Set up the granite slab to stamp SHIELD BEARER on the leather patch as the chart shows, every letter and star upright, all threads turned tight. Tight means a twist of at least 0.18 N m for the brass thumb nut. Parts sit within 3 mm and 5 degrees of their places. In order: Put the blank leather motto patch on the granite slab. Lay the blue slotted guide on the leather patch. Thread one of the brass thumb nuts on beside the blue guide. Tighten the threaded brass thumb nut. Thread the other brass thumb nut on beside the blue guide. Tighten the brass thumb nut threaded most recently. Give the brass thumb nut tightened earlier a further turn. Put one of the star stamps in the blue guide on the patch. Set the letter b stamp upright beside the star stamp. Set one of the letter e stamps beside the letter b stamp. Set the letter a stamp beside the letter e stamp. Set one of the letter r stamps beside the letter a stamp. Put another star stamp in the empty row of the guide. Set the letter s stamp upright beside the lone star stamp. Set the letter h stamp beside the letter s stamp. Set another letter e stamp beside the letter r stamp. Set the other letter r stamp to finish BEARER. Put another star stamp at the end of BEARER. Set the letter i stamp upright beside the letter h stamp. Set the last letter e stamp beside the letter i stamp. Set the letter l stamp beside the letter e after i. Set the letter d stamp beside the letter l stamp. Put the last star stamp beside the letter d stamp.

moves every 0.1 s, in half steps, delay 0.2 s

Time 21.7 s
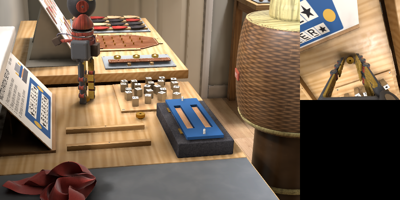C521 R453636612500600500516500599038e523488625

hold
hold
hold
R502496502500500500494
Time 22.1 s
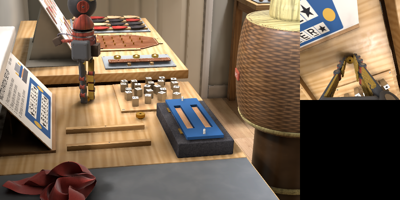C521 R453636612500600500516500599024e523488625

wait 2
R502464502
R502432500
R510404497498498502500
R528402493500496500500
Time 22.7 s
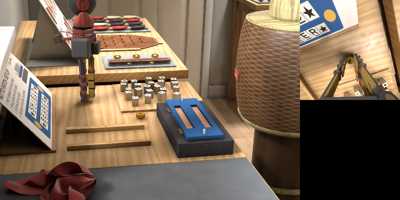C521 R453629612500600500516500599024e525484626

R555426479500488500500
R582460468500482498500
R600486463500480498500
R602492461500480498500
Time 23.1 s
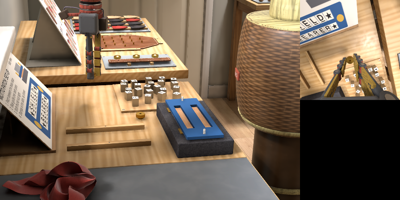C521 R464615608499600500508500600024e536469624

R604496463500480498500
R604498463500478498500
R602496463500478498500
R602496463500478498500
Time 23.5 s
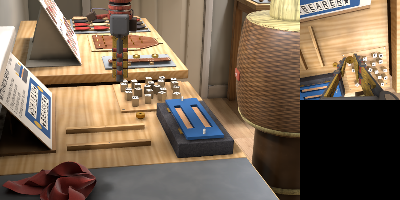C521 R483614600499600500495500600024e544463621

R602496461498478498500
R604498461498480498500
R604498463500480498500
R598500465500480498500
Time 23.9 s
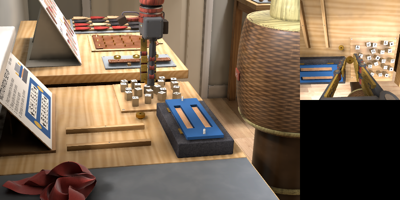C521 R504614592499600500479499598024e555457616

R579512470498484498500
R557524479498488498500
R530518490
R510506499
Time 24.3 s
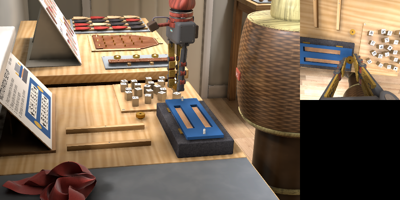C521 R524617584499600500465499594024e564454610

hold
hold
R502500502
R502504502500498500500
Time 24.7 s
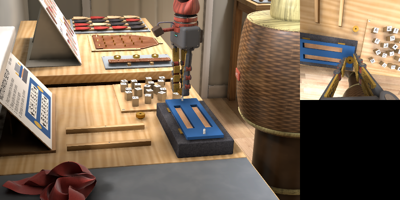C521 R525618584500600500465500594024e564455609

R502508502
R502510502
R502510502
R500508502
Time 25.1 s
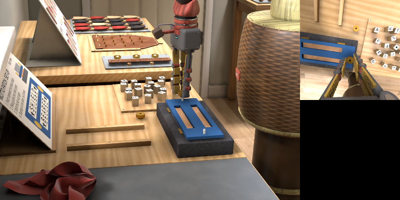C521 R525621584500600500464500593024e562456608

R500504502
hold
hold
R500500502500546500500
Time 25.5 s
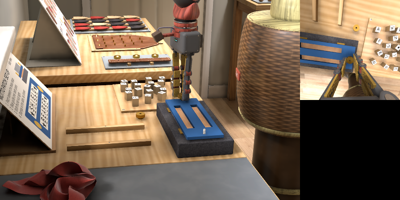C521 R525622584500600500464500593024e562457608

R502500502500594500500
R500500502500614502500
R500500502500614502500
R500500504500614500500
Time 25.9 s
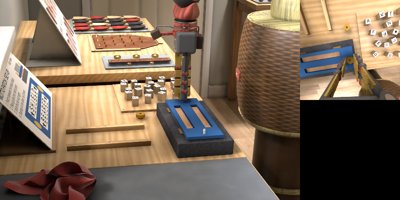C521 R525622584500600500506500600024e562457608

R500500504500616500500
R502500504500616500500
R502500504502616500500
R502500504502614500500
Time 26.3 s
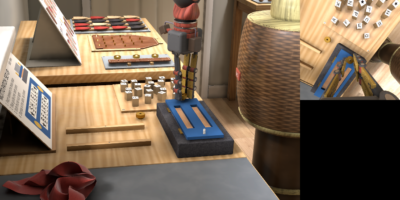C521 R525622584500600500578500562024e562458608

R502500506500614500500
R502500506500616500500
R504500506500616500500
R504500506502614500500
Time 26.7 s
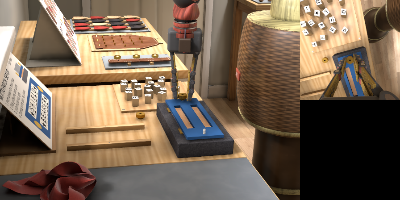C521 R525622584500600499599500484024e562458608

R504500506500616500500
R504500506500616500500
R504500504500616500500
R506498504502614500500
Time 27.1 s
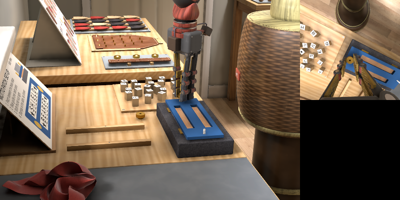C521 R525622584499600499554500416024e562458608

R506498504500614500500
R506498504500616500500
R506498504500616500500
R504498502500614500500
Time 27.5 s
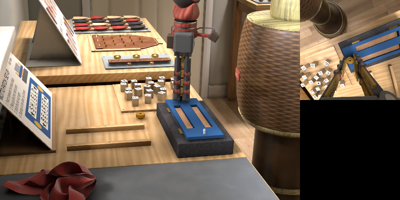C521 R525622584499600500474500404024e562458608

R504498502500614500500
R504498502500616500500
R504498502498616500500
R504498502498614500500
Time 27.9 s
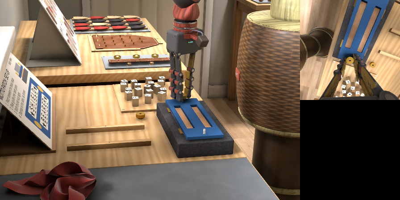C521 R525622584500600500406500465024e562458608

R504498502500614500510
R502498500500614500509
R502498502500606500500
R502498502500568500500
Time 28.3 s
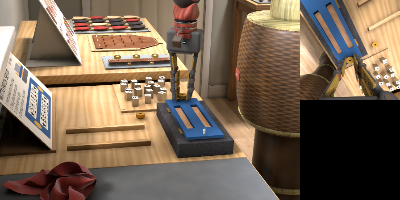C521 R525622584500600500407500537024e562458608

R502498502500526500500
hold
hold
hold
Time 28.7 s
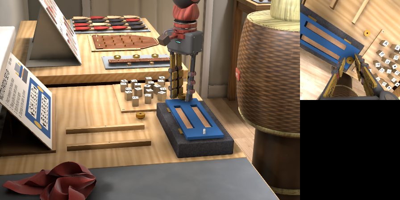C521 R525622584500600500429500571033e562458608

hold
R502496502500454500500
R502496502500408500500
R502496500500388500500
R502498500500386500500
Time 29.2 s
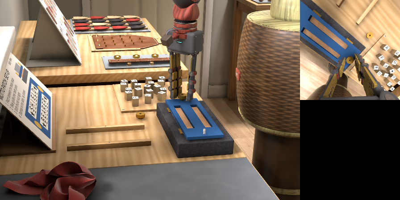C521 R525622584500600500410500544033e562458608

R500498502498386500500
R500498502498386500500
R502496504500386500500
R504496502500386500500
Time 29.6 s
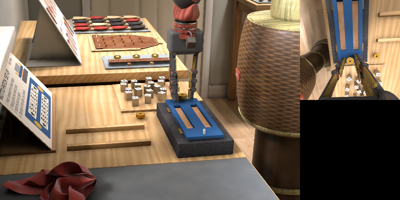C521 R525622584500600500404500473033e562458608

R502496502500386500500
R502496502500386500500
R502496502500386500500
R502498502500386500500
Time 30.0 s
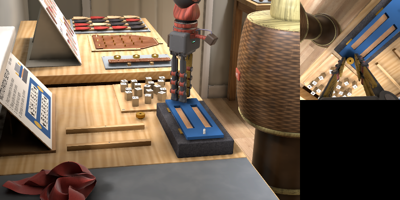C521 R525622584499600500466500406033e562458608

R500498502500386500500
R502498502500386500500
R502496502500386500500
R502496502500386500500
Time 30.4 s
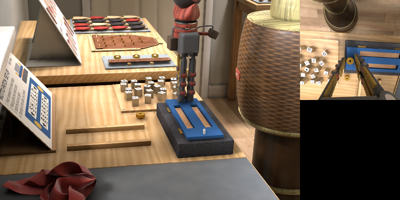C521 R525622584499600500547500412033e562458608

R502496502500386500500
R502496502500388500500
R502496502500388500500
R500496502500386500500
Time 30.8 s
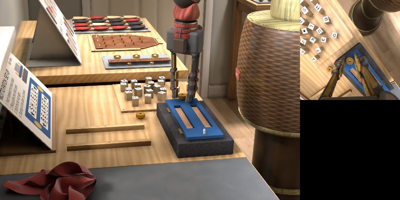C521 R525622584500600500594500466033e562458608

R500498502500386500500
R502498502500386500500
R502496502500386500500
R502496500500386500500
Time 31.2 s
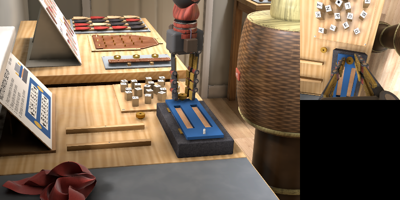C521 R525622584500600500589500547033e562458608

R502496500500386500500
R502498502500386500500
R502496502498386500500
R502496502498394500500
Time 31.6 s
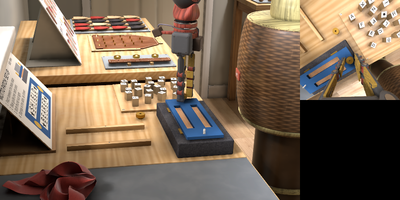C521 R525622584500600501524500597033e562458608

R500496502500434500500
R502498502500476500500
R502498502500496500500
R502496502500500500486
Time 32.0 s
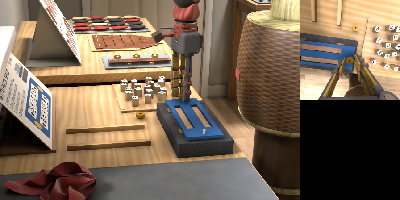C521 R525622584500600500465500594033e562458608

hold
hold
hold
hold
hold
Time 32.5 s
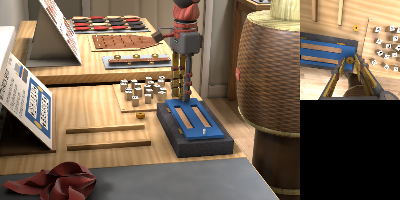C521 R525622584500600500464500593032e562458608

hold
hold
R502498502500508500494
R502498502500546500500
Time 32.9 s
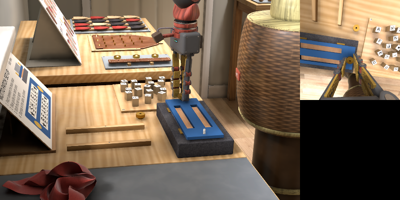C521 R525622584500600500464500593024e562458608

R502498502500588500500
R502498504500610500500
R502498504500614500500
R502498504500614500500
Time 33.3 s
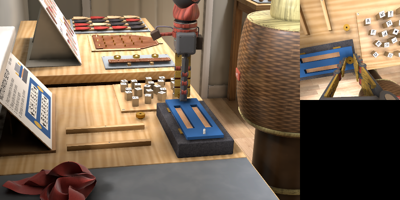C521 R525622584500600500506500600024e562458608

R502496504500614500500
R502496504502614500500
R502496504502614500500
R502496504500614500500
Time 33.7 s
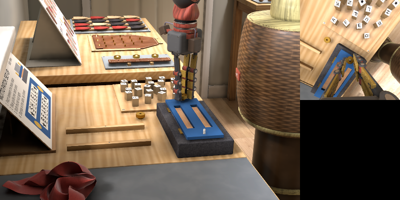C521 R525622584500600500585500553024e562458608

R502496504500614500500
R504496504502614500500
R504496504502612500500
R504496504500612500500
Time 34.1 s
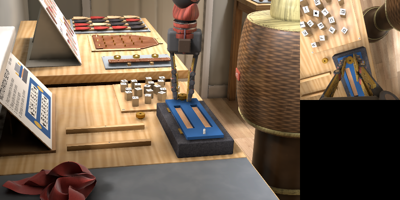C521 R525622584500600500599500483024e562458608

R504496504500614500500
R504496504500614500500
R504496504500614500500
R504496504500614500500
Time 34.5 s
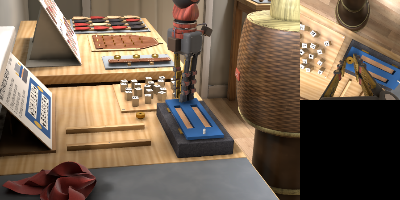C521 R525622584500600500554500416024e562458608

R504496504502614500500
R504496504500614500500
R504496502500614500500
R504496502500614500500
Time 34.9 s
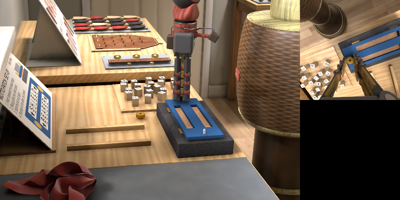C521 R525623584500600500473500404024e562458608

R504496502500614500500
R504496502500614500500
R504496502500614500500
R504496502500614500500
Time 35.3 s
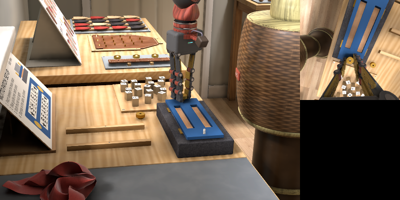C521 R525623584500600500410500455024e562458608

R504496502500614500510
R502496502500614500509
R502496502500606500500
R502496502500568500500
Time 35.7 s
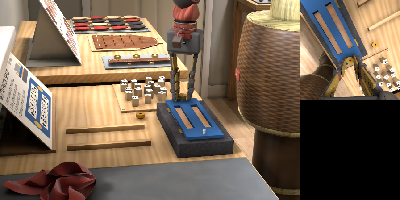C521 R525623584500600500407500537024e562458608

hold
hold
hold
hold
